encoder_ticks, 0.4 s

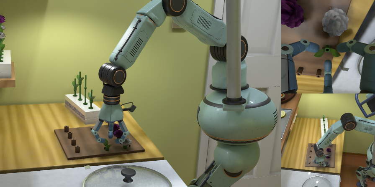R joints -55 50 87 -9 40 -50, 299 474 46, 0 0 -100, -38 93 0, 41, tips 0 -28 132, 25 14 132, -25 14 133. Torso joints 286. Base. Camera -255 1771 661, 31 -90 -29, -94 -34 6
1417,2617,3034,1945,2501,1482,41,0,-28,132,25,14,132,-25,14,133,286,0,0,2048

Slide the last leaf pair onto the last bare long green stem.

1420,2647,3018,1942,2485,1482,32,0,-23,132,21,12,132,-21,12,132,286,0,0,2048
